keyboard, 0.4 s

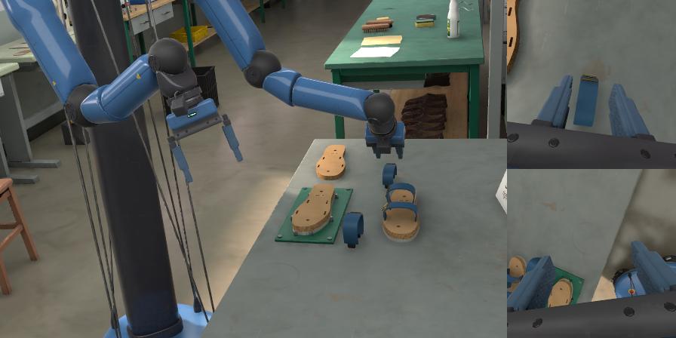R -128 467 1219, 28 94 -20, -95 24 -21, 94. L 295 650 1669, 21 75 63, 95 0 -31, 47. Base. Camera 741, -4 37 93, 99 10 0

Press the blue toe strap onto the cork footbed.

L> a1 f31 w1
